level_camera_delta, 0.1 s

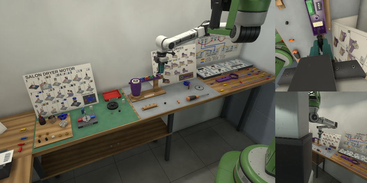R 156 610 1197, 0 100 0, -39 0 92, 13. Base. Camera 793, -2 55 84, 100 3 0

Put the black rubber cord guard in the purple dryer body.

R500503500500500500487 B500500500
